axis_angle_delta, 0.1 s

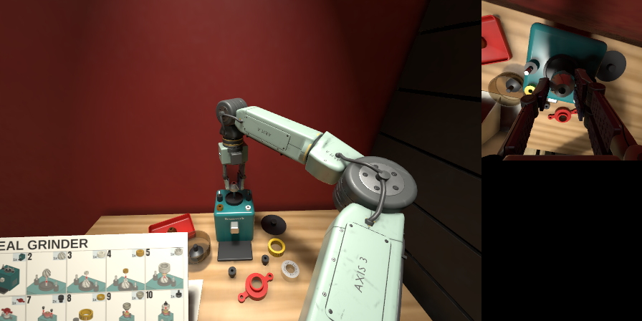R 702 214 223, 0 0 -100, 58 -81 0, 34. Base. Camera 242 30 578, 83 29 -47, 33 -94 0

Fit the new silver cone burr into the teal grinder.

position: 0.0 -0.1 -0.6; rotation: 0.46 0.89 -0.03 0.1; gripper: 2.6
base: 0.0 0.0 0.0
